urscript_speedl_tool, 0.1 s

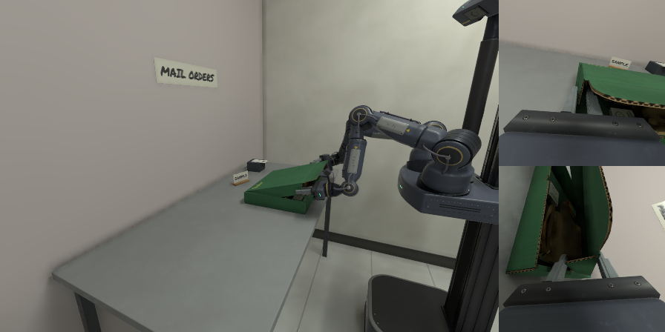R 395 402 1390, -92 20 -33, -26 -96 13, 55. L 227 408 1019, -88 20 43, 43 -7 90, 17. Base. Camera 520, -1 27 96, 100 2 0

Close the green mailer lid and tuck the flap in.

speedl(in_tool([0.000, 0.000, 0.000, 0.00, 0.00, 0.00]), a=5) # right
rq_move(141) # right
speedl(in_tool([0.001, 0.001, -0.094, 0.00, 0.00, 0.00]), a=5) # left
rq_move(216) # left
set_base([0.000, 0.000, 0.00])
